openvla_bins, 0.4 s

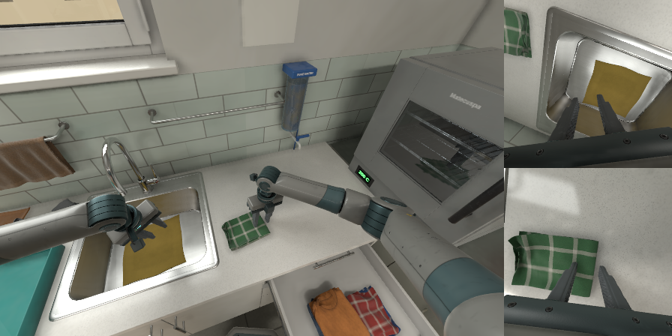R 39 225 825, -7 73 68, 91 -24 35, 46. L -333 217 685, 0 44 90, -68 66 -32, 39. Base. Head 3 45. Camera 1669, 0 -71 -71

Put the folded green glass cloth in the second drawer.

128 130 130 128 128 129 92 128 128 128 128 128 128 78 128 128 128 128 128
